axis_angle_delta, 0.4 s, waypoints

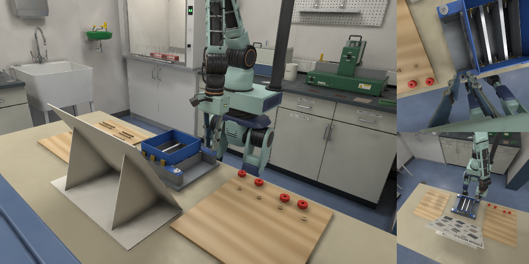R 390 121 101, 1 0 -100, -1 -100 0, 22. Base. Camera 1103 628 521, -72 -57 -40, -63 77 3

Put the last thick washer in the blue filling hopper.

position: -0.5 0.1 -0.6; rotation: -0.19 -0.92 -0.34 0.2; gripper: 0.0
base: 0.0 0.0 0.0
